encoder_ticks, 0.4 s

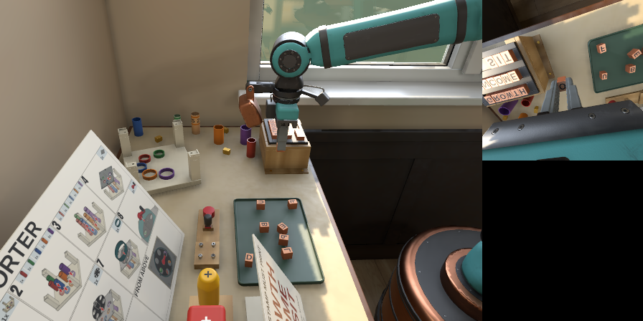R joints 13 8 99 0 73 -10, 709 -149 122, 0 1 -100, 6 100 1, 14. Camera 871 588 572, -7 -82 -56, -100 6 3
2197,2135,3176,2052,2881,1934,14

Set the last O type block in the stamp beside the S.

2318,2111,3185,2046,2895,1790,0
